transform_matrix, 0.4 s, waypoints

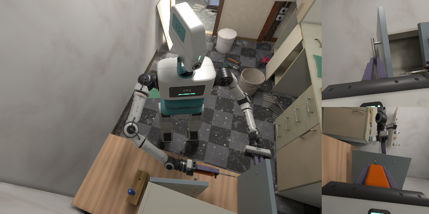R 552 127 194, 24 97 -1, 1 1 100, 42. L 598 335 258, 93 -28 25, -29 -96 0, 11. Base. Camera 761 -130 1187, -56 -3 -83, 4 100 -6
right matrix: -0.971 0.005 0.237 0.552 0.237 0.010 0.971 0.127 0.003 1.000 -0.011 0.194; gripper: 0.042
left matrix: -0.240 -0.287 0.927 0.598 0.073 -0.958 -0.278 0.335 0.968 0.001 0.251 0.258; gripper: 0.011
base: 0.000 0.000 0.000

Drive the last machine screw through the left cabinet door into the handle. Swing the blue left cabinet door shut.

right matrix: -0.972 0.004 0.236 0.552 0.236 0.009 0.972 0.130 0.002 1.000 -0.010 0.196; gripper: 0.032
left matrix: -0.246 -0.285 0.926 0.598 0.071 -0.958 -0.276 0.335 0.967 -0.003 0.256 0.258; gripper: 0.000
